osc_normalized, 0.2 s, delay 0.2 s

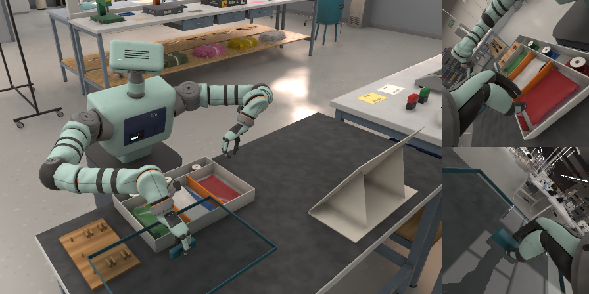R 695 -229 114, 2 5 -100, 100 -3 2, 12, tips 12 27 104, 16 51 106, 4 52 105. L 479 146 169, 0 0 -100, 3 100 0, 17, tips 12 -24 104, 18 -54 105, 3 -55 105. Base. Camera 1327 -636 856, -66 57 -50, 66 76 0

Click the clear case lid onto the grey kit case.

[-0.130, 0.068, 0.008, 0.000, 0.000, 0.000, 0.99, 0.000, 0.000, 0.000, 0.000, 0.000, 0.000, 0.000, 0.000, 0.000, 0.000, 0.000, 0.000, 0.000, 0.000, 0.000, 0.57, 0.000, 0.000, 0.000, 0.000, 0.000, 0.000, 0.000, 0.000, 0.000, 0.000, 0.000, 0.000]
